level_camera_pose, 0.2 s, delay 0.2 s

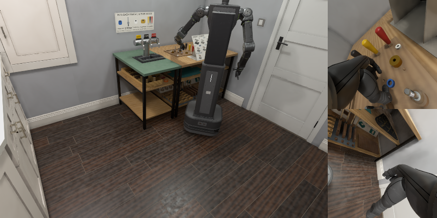R 893 854 2045, 16 98 -11, 11 10 99, 81, tips 13 -10 103, 18 89 104, 3 90 105, -10 90 102, -24 88 86. L 279 713 2539, 2 100 2, -69 3 -72, 19, tips 13 -18 90, 14 -61 91, 5 -37 62, -9 -33 55, -18 -33 50. Base. Camera 1515, 3 55 84, 100 -5 0
R723714761516598489511510599081t500500500i500500500m500500500r500500500l500500500 L570678885502600502431503428019t500500500i500500500m500500500r500500500l500500500 B500500500

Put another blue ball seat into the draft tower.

R723714761516598489511509599081 L569681885502600502431503428019m500500499
